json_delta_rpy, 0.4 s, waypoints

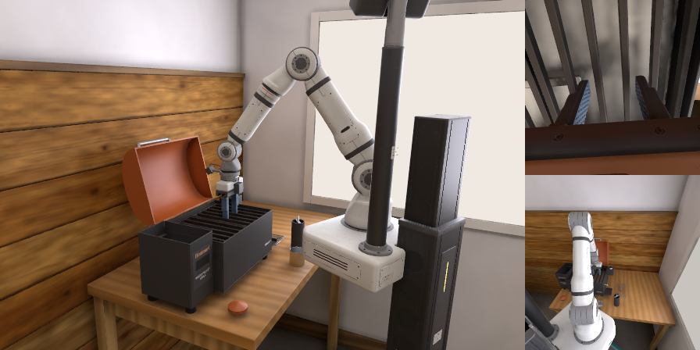R 441 272 179, 0 -1 -100, 42 -91 1, 52. Base. Camera -636 1012 631, 75 -62 -23, -63 -77 2

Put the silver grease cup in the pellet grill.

{"arm": {"position": {"x": -3.5, "y": -9.7, "z": 73.1}, "rotation": {"roll": 0.3, "pitch": -0.5, "yaw": 10.9}, "grip": 0.71}, "base": {"forward": -0.1, "left": 0.0, "turn_left": 0.0}}
